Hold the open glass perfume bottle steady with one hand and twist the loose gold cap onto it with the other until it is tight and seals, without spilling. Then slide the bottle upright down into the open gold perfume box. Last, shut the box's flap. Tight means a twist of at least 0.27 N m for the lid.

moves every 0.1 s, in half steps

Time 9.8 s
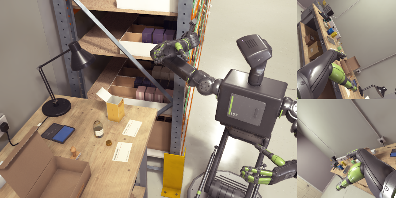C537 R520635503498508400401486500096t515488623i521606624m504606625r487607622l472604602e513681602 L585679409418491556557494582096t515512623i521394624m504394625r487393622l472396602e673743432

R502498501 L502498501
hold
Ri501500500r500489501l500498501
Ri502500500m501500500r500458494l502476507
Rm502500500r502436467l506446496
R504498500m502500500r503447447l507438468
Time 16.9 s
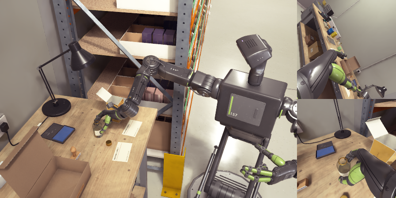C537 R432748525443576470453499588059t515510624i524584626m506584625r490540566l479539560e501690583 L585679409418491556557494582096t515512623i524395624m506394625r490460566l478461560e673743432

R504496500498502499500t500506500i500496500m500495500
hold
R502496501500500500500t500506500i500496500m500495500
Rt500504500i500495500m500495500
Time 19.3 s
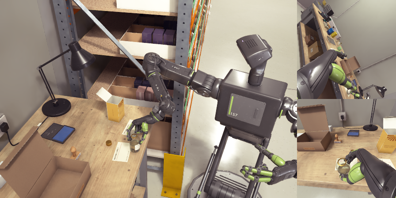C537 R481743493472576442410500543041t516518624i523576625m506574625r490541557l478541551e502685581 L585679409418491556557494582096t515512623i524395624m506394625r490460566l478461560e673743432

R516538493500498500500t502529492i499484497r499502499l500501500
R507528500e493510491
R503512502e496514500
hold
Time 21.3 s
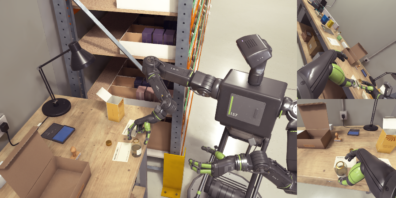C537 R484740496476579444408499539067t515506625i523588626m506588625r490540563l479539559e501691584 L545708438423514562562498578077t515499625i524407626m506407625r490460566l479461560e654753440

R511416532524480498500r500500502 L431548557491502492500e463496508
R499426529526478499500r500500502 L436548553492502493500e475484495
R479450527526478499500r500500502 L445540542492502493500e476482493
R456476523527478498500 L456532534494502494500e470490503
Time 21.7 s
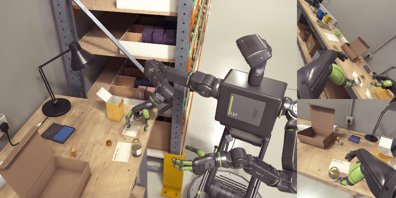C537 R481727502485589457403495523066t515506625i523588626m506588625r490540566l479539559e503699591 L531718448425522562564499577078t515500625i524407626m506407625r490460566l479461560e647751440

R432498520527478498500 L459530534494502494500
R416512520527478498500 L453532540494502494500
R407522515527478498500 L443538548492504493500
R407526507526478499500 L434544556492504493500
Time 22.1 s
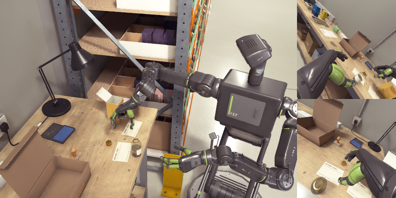C537 R463731507494596474400496506066t515506625i523588626m506588625r490540566l479539559e503704592 L519727457428528563566500575078t515500625i524407626m506407625r490460566l479461560e639751444

R415532503526478499500 L429546560491504492500e440488527
R425542501527478498500 L428546562491502492500e442466512
R443548498524480498500 L433538558492502493500e448456506
R464554497522482499500 L442532554e451462512
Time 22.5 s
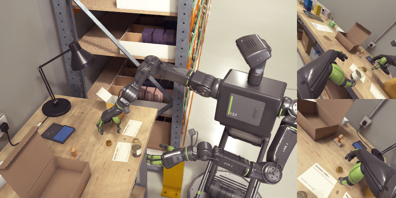C537 R448741508499600492401499490066t515506625i523588626m506588625r490540566l479539559e502692587 L503737470431535563567500574078t515500625i524407626m506407625r490460566l479461560e627745448

R483552497517486499500 L455526543e456470515
R494544499512490500500 L466518533e466476514
R501528498506492501500 L479510523e477484512
Le487492506
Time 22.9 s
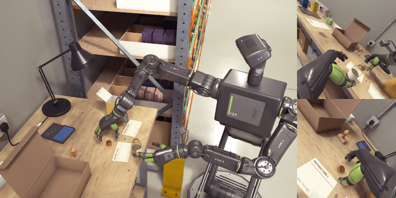C537 R446750507500600500402500483066t515506625i523588626m506588625r490540566l479539559e501688582 L496741476431535563567500574078t515500625i524407626m506407625r490460566l479461560e620740450

hold
hold
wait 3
R503498502 L504496500
hold
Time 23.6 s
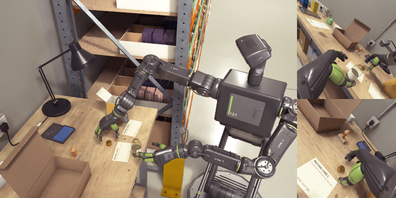C537 R446749507500600499402500483066t515506625i523588626m506588625r490540566l479539559e501688582 L496741476431535563567500574078t515500625i524407626m506407625r490460566l479461560e620740450

L504496500
hold
hold
R501504503t500505500i500495500m500494500 L491504511t500496500i500504500m500505500e487490506
R500514504t500511500i500489500m500488500 L480510521e477482512
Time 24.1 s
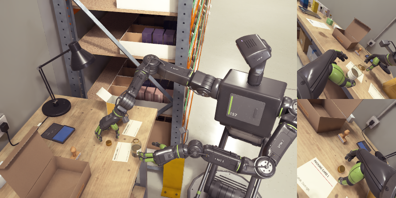C537 R446750508500600499402500482065t515507625i523587626m506587625r490540566l479539559e501688582 L496741477431535563567500574077t515499625i524407626m506408625r490460566l479461560e619740450

R500520504t500511500i500489500m500488500 L474512529t500496500i500504500e471480518
R500522504t500511500i500489500m500493500 L471514529t500496500i500504500m500505500e468480523
R501522503t500503500i500494500m500495500 L470514531t500496500i500504500e466480526
R502518501t500503500 L474512529t500496500i500504500e467482527
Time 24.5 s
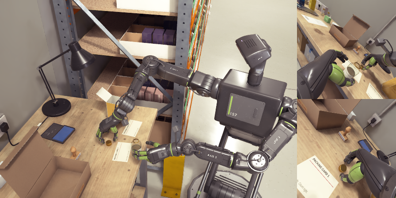C537 R445755508500600500402500483040t515519625i523573626m506575625r490540566l479539559e501690582 L489744483431535563567500574065t515494625i523413626m506414625r490460566l479461560e613736454

R503514499t500499500i500498500m500499500 L478510524t500495500i500502500m500502500e473486526
R503508499t500508499i500495499m500496499r500500499l500500499 L484506519t501481499i500509500m500509499r500500498l500500498e478488522
Rt500502500i500500499m500499500r500500501l500500501 Lt500494500i500503500m500504500r500500499l501500500e487494513
R503498502i500501500r500500501 L501500503t500503500i500499500m501498500r500500501
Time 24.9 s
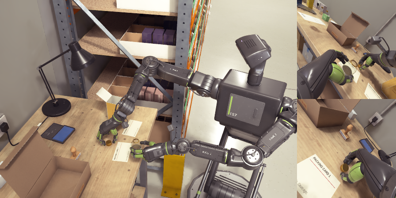C537 R445758508500600500402500483032t515523624i523570625m506571625r490540566l478539559e500690581 L485747487431535563568500574047t516482624i523420626m506420625r490460565l478461559e609733458

Rr500500501l500500501 Lt499510500r500500501l500500501
L503498502
Rt500505500i500495500m500495500 Lt500496500i500505500m500505500
R502498501500502500500t500506500 L503496502497500501500i500504500m500505500
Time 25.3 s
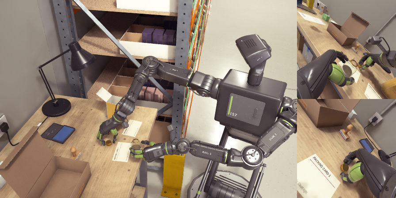C537 R445758508500600500402500482034t515522625i523571626m506571625r490540567l478539560e500690581 L485747487431535563567500574059t515490624i523416626m507416625r490460566l478461560e609734458

Rt500506500i500494500m500495500 Li500504500m500505500e496490500
R503496499t500505500i500495500m500495500 Lt500496500i500505500m500505500
R504496500500498500500t499500500i500495500m500495500 Lt500496500m500505500e494486499
R504496500t500502499i500499499m500499499 Li500505500m500505500
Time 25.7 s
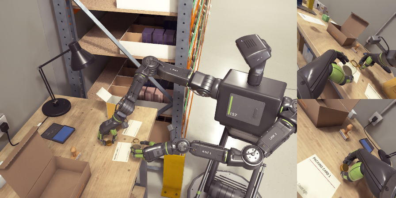C537 R445758508500600500401500483025t515526625i524566626m506566626r490540567l478539560e500690581 L485747487431536563567501574047t515484625i524422626m507423625r490460566l478461560e609732457

R503492502t501513496i499495498m500496497r500500498l501500498 Lt500499500i500501500m500501500
R502474501t503525492i499491497m500492496r500500497l501500497 Lt501489498i500505499m500505498r500500499l501500499
R503452502500496500500t503530489i498487496m499488495 Lt501477495i499510498m499509497r500500497l501500497
R504426500500476500500t503528490i498486496m499487495r500500497l501500497 Lt502470492i499514497m499513496
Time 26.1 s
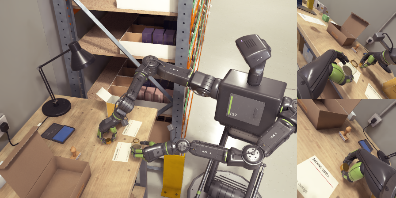C537 R445753508500600500402500481021t516529624i524566625m506566625r490540564l479539558e501689583 L484747487431536563567501574044t515483624i524424625m507425625r490460565l479461559e608732457

R504408500502450501500t502526491r500500497 L504498500t502472493r500500497
R510402499501430503500l501500497 L503500502t502471493i499516497m500515496r500500497l501499497
R517410494499418502500r500500497 L502502501
R529424487500414500500 L502504501r500500497
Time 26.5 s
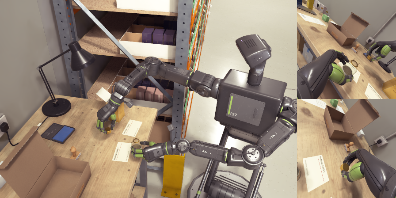C537 R447734507500600500421500439021t515529624i524565625m506565625r490540561l480539555e503694589 L485747487431536563567501574042t516482624i524424625m507425625r490460561l479460555e608732457

R539436481502414501500t503526490r500500497l500500498 L503506499t502471492r500499497l500500498
R551448477501414503500
R561462471500412500500 L504508498501498498500r500499497l500500498
R573476467500412500500r500501498l500501499
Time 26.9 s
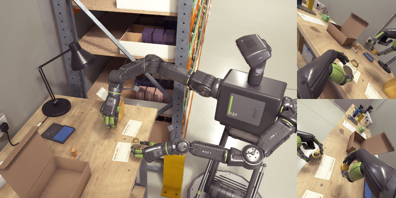C537 R457723502500600500473500404021t515529624i524565625m506565625r491540558l479539553e503689587 L485747487431535563567501574042t517482624i525424625m507425625r490459558l479460553e608732458

R582486460500414500500
R588494457500416500500 Lt500471492r500499499l500499499
R587500459501420498500r499501499l500501499
R573510467501428498500
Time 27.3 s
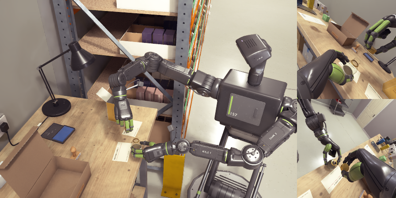C537 R474721493500600500534500406021t515529624i524565625m506565625r490541557l479540552e501682578 L485747487431535563567501574042t517482624i525424625m507425625r490458557l478459552e608732458

R551520477498440499500 Lr499499499l500499499
R531526488498458499500i498485495r500502499l500501499
R516526496501474498500
R507516500501488498500
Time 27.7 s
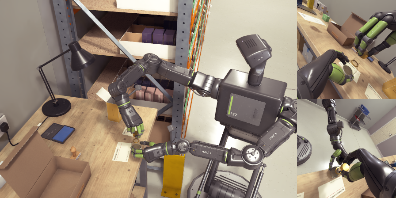C537 R482726490500600500563500422021t515529624i524565625m506565625r490542556l478542551e500681571 L485747487431535563567501574042t517482624i525424625m507425625r490458556l478458551e608732458

R503504499500496500500
R502498501
hold
hold
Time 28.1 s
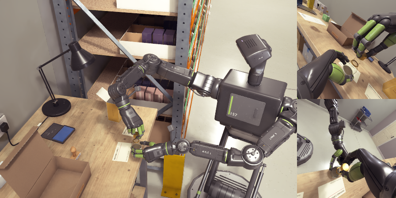C537 R482727489500600500564500423021t515529624i524565625m506565625r490543556l478542550e500681570 L485747487431535563567501574042t517482624i525424625m507425625r490458556l478458551e608732458

hold
hold
R502500501
hold
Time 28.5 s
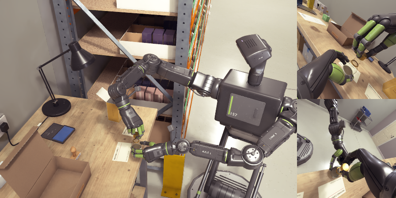C537 R482727490500600500564500423021t515529624i524565625m506565625r490543556l478542550e500681570 L485747487431535563567501574042t517482624i525424625m507425625r490458556l478458551e608732458

hold
hold
R502500501
R501504503
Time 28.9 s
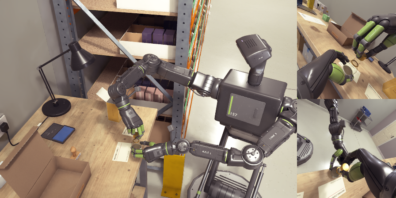C537 R482728490500600500564500423021t515529624i524565625m506565625r490543556l478542550e500681570 L485747487431535563567501574042t517482624i525424625m507425625r490458556l478458551e608732458

R500506504
R499506506
R498508503
R501508503
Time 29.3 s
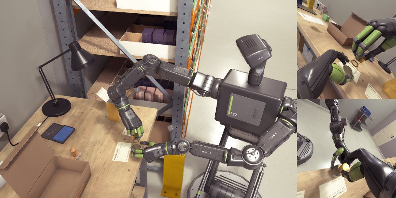C537 R481730490500600500564500423021t515529624i524565625m506565625r490543556l478542550e500682571 L485747487431535563567501574042t517482624i525424625m507425625r490458556l478458551e608732458

R501508503
R502508501
R503508499
R503510499
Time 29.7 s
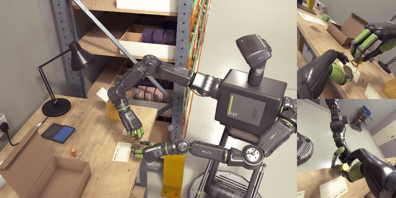C537 R481732491500600500564500423021t515529624i524565625m506565625r490543556l478542550e499683571 L485747487431535563567501574042t517482624i525424625m507425625r490458556l478458551e608732458

R502510501
R503508502
R502506501
R502502501
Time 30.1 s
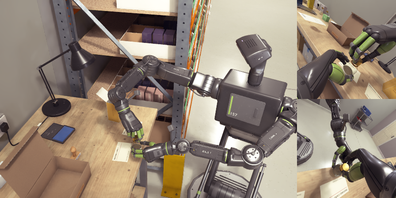C537 R481734491500600500564500423021t515529624i524565625m506565625r490543556l478542550e499684571 L485747487430535563567501574042t517482624i525424625m507425625r490458556l478458551e608732458

R502498501 L502498501500500500500t499471492m499513496r500499500
hold
hold
hold
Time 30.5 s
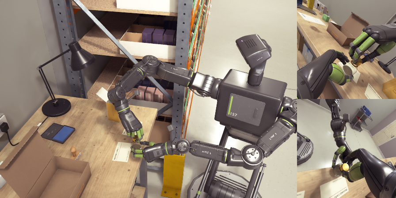C537 R481734491500600500564500423021t515529624i524565625m506565625r490543556l478542550e499683571 L484747487430535563567501574042t516482624i524424625m507425625r490457556l478458551e608732458

hold
Rt504526491
R503498499500502500500
R502498501502534501500
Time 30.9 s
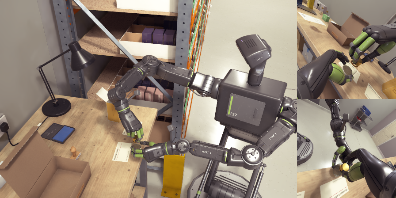C537 R481734490500600500562500421021t516529624i524565625m506565625r490543556l478542550e499683572 L484747487430535563567500574042t516482624i524424625m507425625r490457556l478458551e608732458

R502500501501572503500
R502500501499590502500
R502500501499590502500
R503500499500588500500i497484495m500489496
